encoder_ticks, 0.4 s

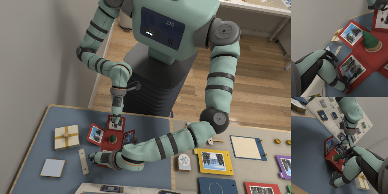R joints 37 22 -53 119 35 -100 79, 417 11 851, 14 6 -99, 91 39 15, 29, tips 13 11 91, 13 68 92, 5 37 62. L joints 65 34 -66 66 107 -47 -26, 580 55 803, 3 -8 -100, -38 92 -9, 33, tips 12 -8 92, 13 -71 92, 5 -37 62. Torso joints 245. Base. Camera 719 220 1528, -56 -20 -80, -49 86 13
2466,2293,1450,3404,2449,909,2943,29,13,11,91,13,68,92,5,37,62,2790,2438,1296,2796,3268,1511,1748,33,12,-8,92,13,-71,92,5,-37,62,245,0,0,2048

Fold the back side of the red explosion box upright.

2535,2241,1501,3298,2593,837,2927,29,13,11,91,13,68,92,5,37,63,2786,2436,1298,2792,3269,1512,1741,34,12,-7,93,13,-71,92,6,-37,62,245,0,0,2048
